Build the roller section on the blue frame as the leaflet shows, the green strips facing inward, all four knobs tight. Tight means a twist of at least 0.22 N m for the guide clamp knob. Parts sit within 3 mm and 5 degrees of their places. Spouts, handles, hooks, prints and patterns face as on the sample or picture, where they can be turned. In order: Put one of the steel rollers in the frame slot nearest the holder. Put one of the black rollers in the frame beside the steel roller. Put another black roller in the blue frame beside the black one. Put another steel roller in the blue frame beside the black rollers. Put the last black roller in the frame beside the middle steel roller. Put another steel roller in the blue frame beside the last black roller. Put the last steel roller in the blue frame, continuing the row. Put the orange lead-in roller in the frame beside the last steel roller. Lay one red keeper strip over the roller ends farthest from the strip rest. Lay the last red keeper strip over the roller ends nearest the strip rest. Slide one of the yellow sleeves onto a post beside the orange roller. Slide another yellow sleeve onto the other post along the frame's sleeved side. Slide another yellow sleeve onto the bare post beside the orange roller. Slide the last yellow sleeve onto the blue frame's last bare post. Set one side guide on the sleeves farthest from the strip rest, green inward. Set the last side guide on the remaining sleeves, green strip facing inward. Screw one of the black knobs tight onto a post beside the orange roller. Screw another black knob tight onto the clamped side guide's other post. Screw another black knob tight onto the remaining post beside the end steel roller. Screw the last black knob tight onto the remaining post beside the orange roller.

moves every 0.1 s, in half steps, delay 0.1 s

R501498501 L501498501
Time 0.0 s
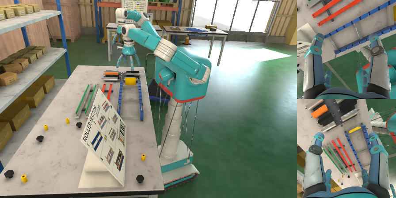C529 R456592629501600501540501409126t500427623i572500623m500572623r428500623e491552690 L476605543500600500460500592126t500573623i573500623m500427623r427500623e527564494

L514490494500496500500
L530480484500488500500
R503496500 L547468476500482500500
L558462470500478500500
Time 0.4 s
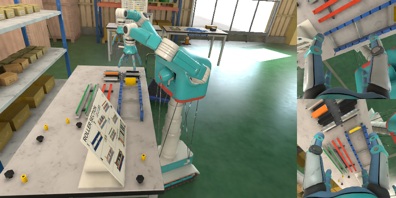C529 R456592629501600501540501409126t500427623i572500623m500572623r428500623e491552690 L480603541500600500455500589126t500573623i573500623m500427623r427500623e529563491

L554464471500478500500
L542470477500482500500
L527482487500490500500
L510492496500496500500
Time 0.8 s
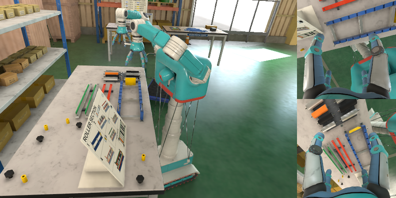C529 R456592629501600501540501408126t500427623i572500623m500572623r428500623e491552690 L490596535500600500442500582126t500573623i573500623m500427623r427500623e537558484

L503496500
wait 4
L501496501
hold
hold
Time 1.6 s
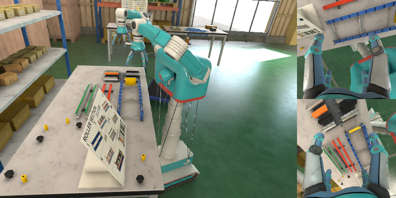C529 R456592629501600501540501408126t500427623i572500623m500572623r428500623e491552690 L491596535500600500442500581126t500573623i573500623m500427623r427500623e538558483

R501502501
R506526506e493520516
R509556514e489536528
R511582523e493542538
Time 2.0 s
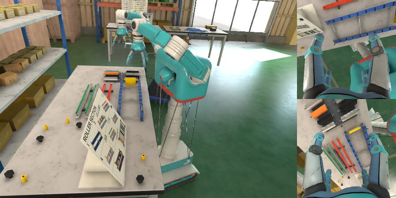C529 R457596629500600501540501409126t500427623i572500623m500572623r428500623e490554691 L491596535500600500442500581126t500573623i573500623m500427623r427500623e538558483

R514596525e499544541
R517604525499500501500e503544540
R516606527 L503498500
R514602525
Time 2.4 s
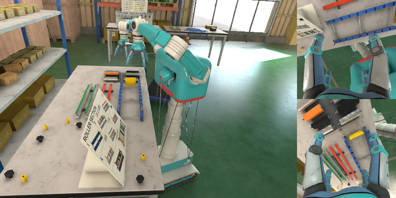C529 R459614634500600501540500409126t500427623i572500623m500572623r428500623e490563699 L491596535500600500442500581126t500573623i573500623m500427623r427500623e538558483

R513594524
R511574520
R509554514
R506528508
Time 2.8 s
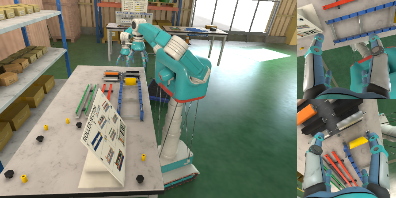C529 R462636639500600500540500409126t500427623i572500623m500572623r428500623e490571705 L491595535500600500442500581126t500573623i573500623m500427623r427500623e538558483

hold
hold
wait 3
R501494501
hold
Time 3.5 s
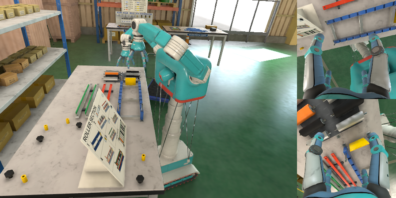C529 R462638640500600500540500409126t500427623i572500623m500572623r428500623e490572705 L491595535500600500442500581126t500573623i573500623m500427623r427500623e538558483

hold
hold
B500500495
B500500481
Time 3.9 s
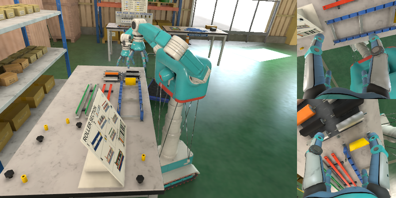C529 R462638640500600500540500409126t500427623i572500623m500572623r428500623e490572706 L491596535500600500442500581126t500573623i573500623m500427623r427500623e538558483

B500500462
L504496504 B500499449
R503498503 B500497449
L497498500 B500496456
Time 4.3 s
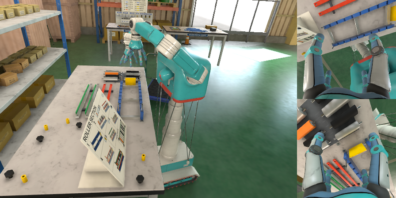C529 R469638650500600500530500405126t500427623i572500623m500572623r428500623e501572711 L486595543500600500451500587126t500573623i573500623m500427623r427500623e529558486

B500495472
R499498499
L503498497
hold
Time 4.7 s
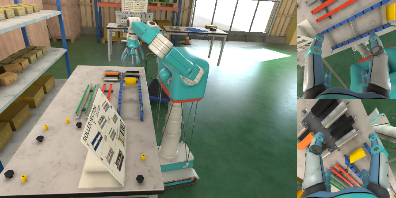C529 R473638656500600500524500403126t500427623i572500623m500572623r428500623e512572716 L483596548500600500457500590126t500573623i573500623m500427623r427500623e521558489

hold
hold
hold
R503500500500490500500t500508500i492500500m500492500r508500500 B500500500
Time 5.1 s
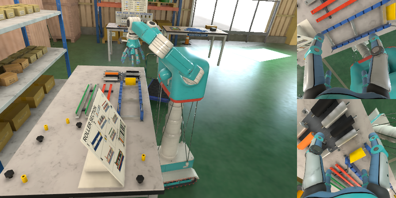C529 R473638656500600500524500403126t500427623i572500623m500572623r428500623e512572716 L483595548500600500457500590126t500573623i573500623m500427623r427500623e521558489

R503500500500480500500t500512500i488500500m500488500r512500500
R501502501500474500500t500511500i489500500m500489500r511500500
R501504501500468500500t500509499i490500499m500490499r510500499
R503504503500464500500t500506500i490500500m500490500r510500500
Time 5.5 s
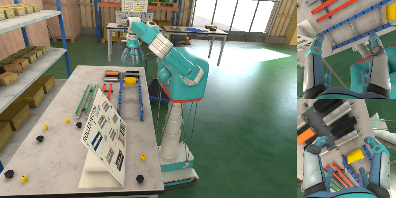C529 R473639656500600500538500408108t500439623i561500624m500561624r439500624e511573716 L483595548500600500457500590126t500573623i573500623m500427623r427500623e521558489

R503504503500464500500t500505500i489500500m500489500r511500500
R501504501500464500500t500505500i488500500m500488500r512500500
R501504501499464501500t500506500i489500500m500489500r511500500
R501504501499464501500t500508500i490500500m500490500r510500500
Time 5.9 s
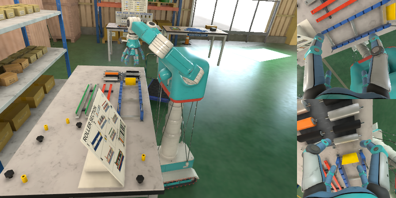C529 R473640656500600500562500421089t500446623i548500623m500548623r452500623e512573716 L483595548500600500457500590126t500573623i573500623m500427623r427500623e521558489

R503504503501466501500t500508500i495500500m500495500r505500500
R501504501501464501500t500509500i496500500m500496500r504500500
R503504500500464500500t500508500
R504504501500464500500t500506499i486500497m500486497r514500497
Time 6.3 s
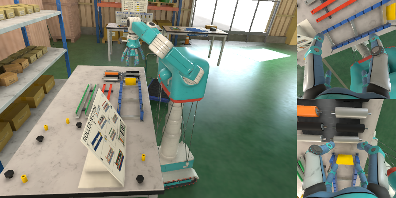C529 R473641657500600500580500441072t500456623i541500623m500541623r459500623e512574717 L483595548500600500457500590126t500573623i573500623m500427623r427500623e521558489

R503504503500464500500t500502500i499500500m500499500r501500500
R501504501500464500500t500501500
R501504501500466500500
R501504501500466500500
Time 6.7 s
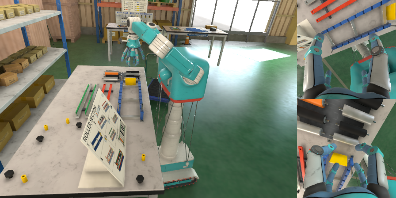C529 R474643657500600500593500464065t500460623i538500623m500538623r462500623e512575717 L483595548500600500457500590126t500573623i573500623m500427623r427500623e521558489

R501504501500464500500
R501504501501464501500
R503504503501464501500
R503504503500464500500
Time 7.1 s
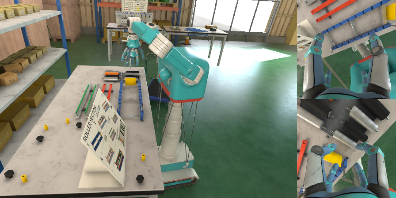C529 R474644657500600500599500490066t500460623i539500623m500539623r461500623e511576717 L483595548500600500457500590126t500573623i573500623m500427623r427500623e521558489

R503504503500464500500
R501506501500464500500
R501506501500464500500
R501504501500464500500
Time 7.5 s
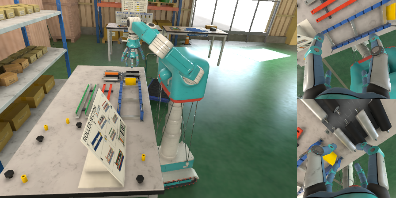C529 R474646658500600500599500517066t500460623i539500623m500539623r461500623e511576718 L483595548500600500457500590126t500573623i573500623m500427623r427500623e521558489

R503504500500464500500
R503504500500466500500
R501504501500466500500
R503504503499464501500
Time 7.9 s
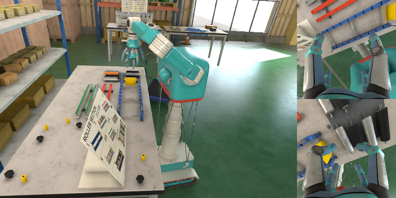C529 R474647658500600500591500542066t500460623i539500623m500539623r461500623e511577718 L483595548500600500457500590126t500573623i573500623m500427623r427500623e521558489

R503506503499464501500
R503512503501464501500e497496497
R501524501501466501500
R500552500500470500500
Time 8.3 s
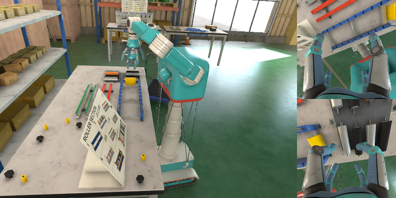C529 R474649658500600500578500562066t500460623i539500623m500539623r461500623e511577718 L483595548500600500457500590126t500573623i573500623m500427623r427500623e521557489

R501574501500478500500
R501570501500488500500
R501552501
R501526501500498500500
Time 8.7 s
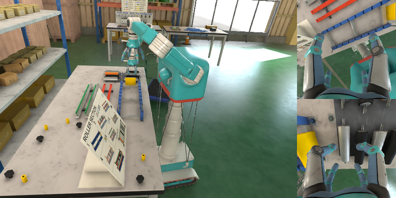C529 R474664658500600500566500575066t500460623i539500623m500539623r461500623e506579716 L483596548500600500457500590126t500573623i573500623m500427623r427500623e521557489

hold
hold
hold
R494512494
R489528489
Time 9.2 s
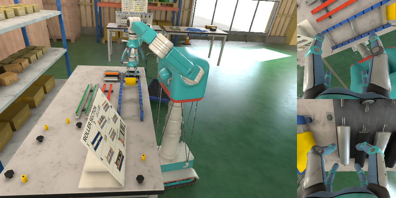C529 R474666658500600500566500575066t500460623i539500623m500539623r461500623e504579715 L483595548500600500457500590126t500573623i573500623m500427623r427500623e521557489

R489536489
R494536494
R499534499
R503528500
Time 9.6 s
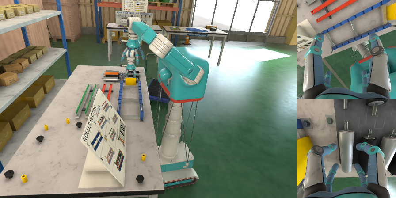C529 R472673656500600500566500575066t500460623i539500623m500539623r461500623e498581712 L483596548500600500457500590126t500573623i573500623m500427623r427500623e521557489

R503516500
hold
hold
Rt500504500i496500500m500496500r504500500
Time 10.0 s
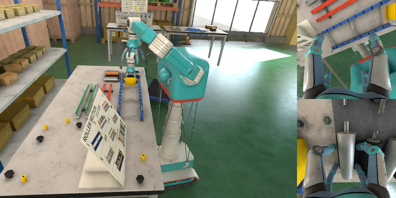C529 R472678656500600500566500575066t500460623i539500623m500539623r461500623e496582710 L483595548500600500457500590126t500573623i573500623m500427623r427500623e521557489

Rt500512500i488500500m500488500r512500500
Rt500512500i488500500m500488500r512500500
Rt500512500i488500500m500488500r512500500
Rt500503499i495500498m500494498r505500498
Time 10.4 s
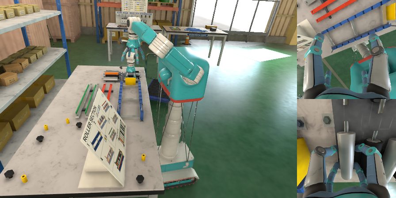C529 R472678656500600500566500575054t500467623i534500624m500534624r466500624e496582711 L483595548500600500457500590126t500573623i573500623m500427623r427500623e521557489

Rt500507496i487500494m500486494r511500495
Rt500511495i482500492m500481492r517500493
hold
Ri484500495m500483494r516500494
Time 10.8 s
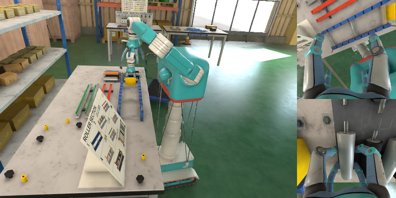C529 R472678657500600500566500575050t500468623i531500623m500532623r469500623e496582711 L483595548500600500457500590126t500573623i573500623m500427623r427500623e521557489

hold
hold
R500468500
R500436500
R503408500
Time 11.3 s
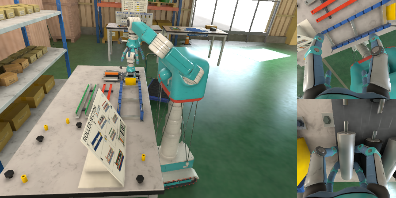C529 R472676657500600500566500575050t500468623i531500623m500532623r469500623e497582711 L483596548500600500457500590126t500573623i573500623m500427623r427500623e521557489

R504394496
R503390483
R504398465
R505424435e473460462
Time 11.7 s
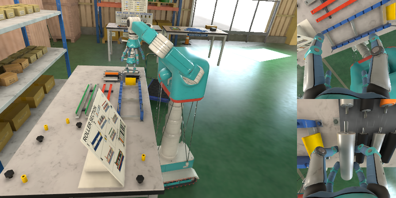C529 R472655655500600500566500575050t500468623i531500623m500532623r469500623e505577715 L483595548500600500457500590126t500573623i573500623m500427623r427500623e521557489

R505452409e446452435
R505476395e432456418
R505492390500498500500e429464407
R507506391e432474401
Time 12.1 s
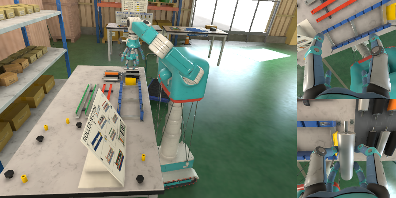C529 R473644638500600501566500575050t500468623i531500623m500532623r469500623e496568703 L483595548500600500457500590126t500573623i573500623m500427623r427500623e521558489

R507520400e439486400
R505550432e449506424
R504576467e457526449
R503574492e469532472
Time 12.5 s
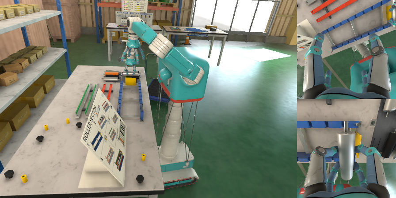C529 R474650618500600501565499576050t500468623i531500623m500532623r469500623e482566682 L483595548500600500457500590126t500573623i573500623m500427623r427500623e521557489

R501554499e479526485
R503526500
hold
hold
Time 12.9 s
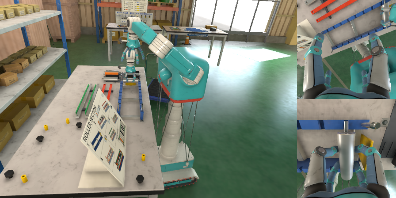C529 R474662616500600501565499576050t500468623i531500623m500532623r469500623e477571678 L483595548500600500457500590126t500573623i573500623m500427623r427500623e521558489

hold
R500506500
R500518500
R500524500
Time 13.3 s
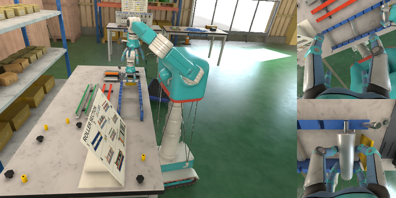C529 R474663616500600500565500576050t500468623i531500623m500532623r469500623e477571678 L483595548500600500457500590126t500573623i573500623m500427623r427500623e521558489

R500522500
R501522499
R503520500
R501510501
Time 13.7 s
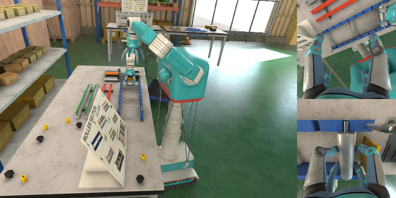C529 R474669616500600500565500576050t500468623i531500623m500532623r469500623e475575676 L483595548500600500457500590126t500573623i573500623m500427623r427500623e521558489

hold
hold
R501500501t500508497i488499496m500487496r512499496
Rt500503499i496500499m500496499r504500499
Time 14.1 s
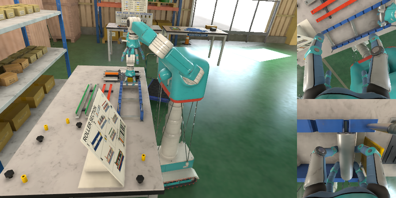C529 R474671616500600500565500576050t500468623i531500623m500531623r469500623e474576675 L483595548500600500457500590126t500573623i573500623m500427623r427500623e521558489

Rt500499500i501500500m500501500r499500500
Rt500498500i502500500m500502500r498500500
Rt500497500i503500500m500503500r497500500
Rt500497500i503500500m500503500r497500500
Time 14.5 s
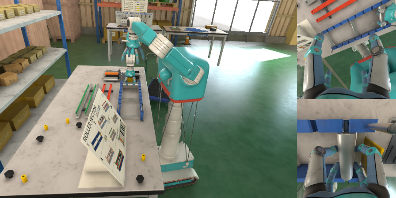C529 R474671616500600500565500576053t500467623i532500623m500533623r468500623e474576675 L483595548500600500457500590126t500573623i573500623m500427623r427500623e521558489

R503498500
hold
Ri501500500m500501500r499500500
Rt500499500i501500500r499500500
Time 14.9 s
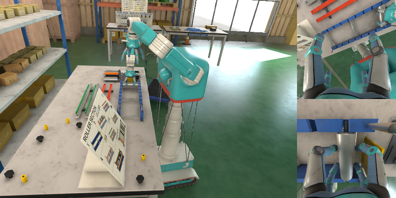C529 R474671616500600500565500576059t500464623i535500623m500536623r465500623e474576675 L483595548500600500457500590126t500573623i573500623m500427623r427500623e521558489

Ri501500500r499500500
Rr499500500
Ri501500500m500501500
R501494501
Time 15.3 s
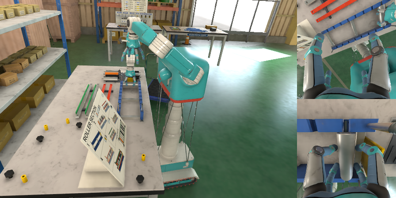C529 R474671616500600500565500576060t500463623i536500623m500536623r464500623e474576675 L483595548500600500457500590126t500573623i573500623m500427623r427500623e521558489

R501470501
R501440501
R501416510e534456531
R503406525t500497500i503500500m500503500r497500500e545454548
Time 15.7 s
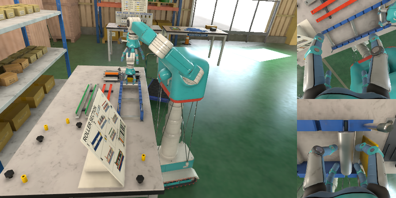C529 R474667616500600500565500576061t500463623i537500623m500537623r463500623e476573677 L483596548500600500457500590126t500573623i573500623m500427623r427500623e521558489

R505424555e554472576
R505452586m500502500e563496596
R505478606500502500500e568516604
R505492609e574528601
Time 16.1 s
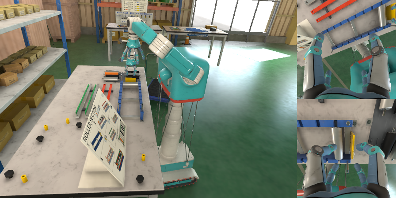C529 R474650627500600500565500576065t500461623i539500623m500539623r461500623e488567692 L483596548500600500457500590126t500573623i573500623m500427623r427500623e521558489

R505498609e581536594
R505500609e587544586
R503508610e588548576
R505522603
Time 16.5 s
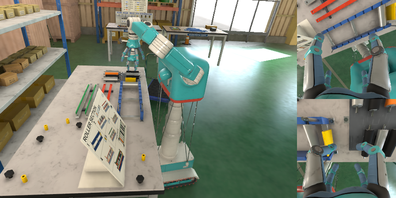C529 R475649651500600499566501575066t500460623i539500623m500539623r461500623e505575713 L483596548500600500457500590126t500573623i573500623m500427623r427500623e521558489

R505546583
R502566561
R500564534
R500550514
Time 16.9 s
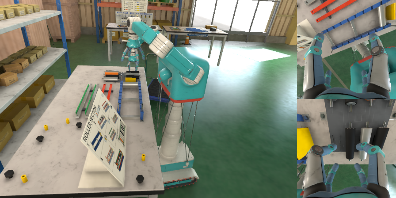C529 R476659669500600499566500575066t500460623i539500623m500539623r461500623e518583723 L483595548500600500457500590126t500573623i573500623m500427623r427500623e521558489

R500526503
hold
hold
hold
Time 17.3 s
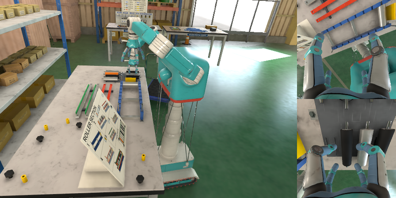C529 R475666670500600500566500575066t500460623i539500623m500539623r461500623e517584723 L483595548500600500457500590126t500573623i573500623m500427623r427500623e521558489

R501514501
R501532501
R499538501
R500538500
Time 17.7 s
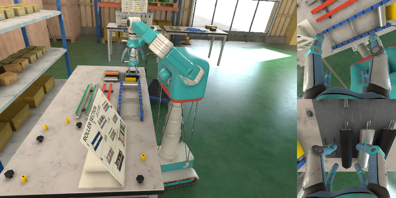C529 R476669671500600500566500575066t500460623i539500623m500539623r461500623e515584722 L483595548500600500457500590126t500573623i573500623m500427623r427500623e521558489

R501534501
R501528501
R501514501
R501504499
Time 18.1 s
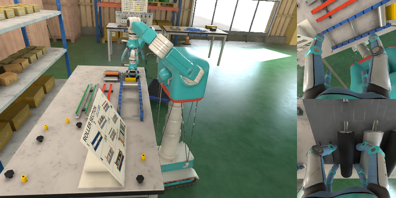C529 R475677671500600500566500575066t500460623i539500623m500539623r461500623e511584721 L483595548500600500457500590126t500573623i573500623m500427623r427500623e521558489

hold
R501498501t500504500i496500500m500496500r504500500
Rt500511500i488500500m500488500r512500500
Rt500511500
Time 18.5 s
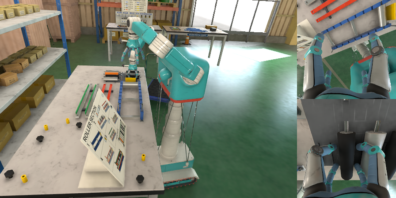C529 R475678671500600500566500575065t500461623i539500623m500539623r461500623e510585720 L483595548500600500457500590126t500573623i573500623m500427623r427500623e521558489

Rt500511500i489500500m500488500r511500500
Rt500502499i498500499m500496499r503500499
Rt500506497i491500496m500489496r510500496
Rt500511495i483500493m500482492r517500493
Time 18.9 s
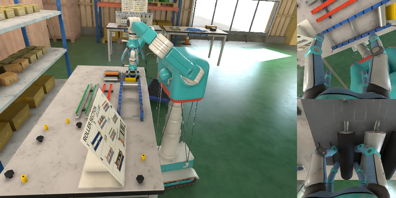C529 R475678671500600500566500575052t500467624i532500623m500533624r468500624e511585720 L483595548500600500457500590126t500573623i573500623m500427623r427500623e521558489

Rt500512496m500482493
Ri485500495m500484494
hold
hold
R501466499 L514506480
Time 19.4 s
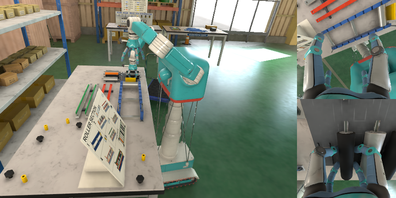C529 R475678671500600500566500575050t500468622i531500622m500531623r469500622e511585720 L483595548500600500457500590126t500573623i573500623m500427623r427500623e521558489

R501434499 L527516456
R503408497 L539526435
R503392497 L546530425
R501388484 L548532421
